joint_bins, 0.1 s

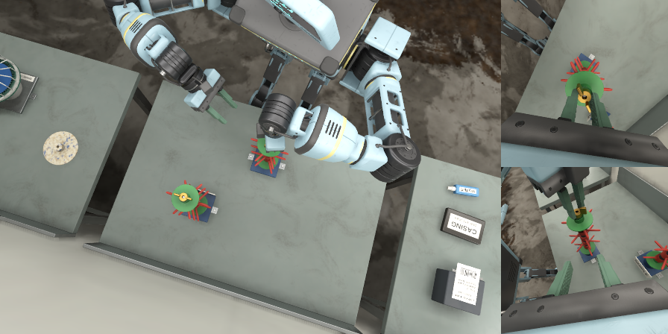R joints 128 43 -74 116 117 -63 -16, 430 -35 1095, 0 71 -71, 100 0 0, 46. L joints 139 32 -81 107 113 -103 -155, 430 116 1082, 0 0 -100, 82 58 0, 23. Torso joints 373. Camera 686 201 1960, -18 -11 -98, -53 85 0

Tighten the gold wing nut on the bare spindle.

128 128 128 128 128 128 128 107 129 128 126 128 129 129 147 141 128
